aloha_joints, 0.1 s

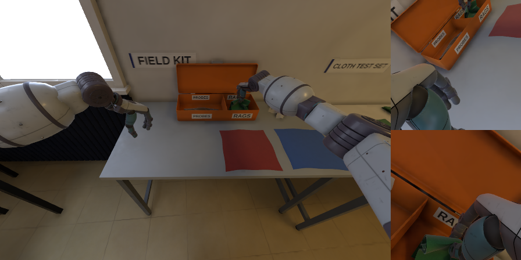R joints 92 34 -71 58 51 -46 30, 1020 -305 915, 13 -1 -99, 99 0 13, 0, tips 22 51 152, 31 69 155, 6 67 152. L joints 88 64 -68 117 70 -67 22, 650 249 994, -12 7 -99, -85 50 14, 49, tips 22 -23 153, 30 -92 155, 6 -93 155. Torso joints 482. Base. Head 0 45. Camera 196 0 1448, 71 0 -71, 0 -100 0
[1.544, 1.120, -1.191, 2.042, 1.230, -1.177, 0.380, 0.41, 0.022, -0.023, 0.153, 0.030, -0.092, 0.155, 0.006, -0.093, 0.155, 1.613, 0.595, -1.244, 1.005, 0.890, -0.809, 0.524, 0.00, 0.022, 0.051, 0.152, 0.031, 0.069, 0.155, 0.006, 0.067, 0.152, 0.482, 0.000, 0.000, 0.000, 0.001, 0.786]

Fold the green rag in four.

[1.544, 1.119, -1.191, 2.042, 1.229, -1.178, 0.380, 0.41, 0.022, -0.023, 0.153, 0.030, -0.093, 0.155, 0.006, -0.093, 0.155, 1.596, 0.673, -1.220, 1.168, 0.785, -0.803, 0.644, 0.00, 0.024, 0.069, 0.144, 0.029, 0.053, 0.148, 0.006, 0.064, 0.151, 0.482, 0.000, 0.000, 0.000, 0.001, 0.786]
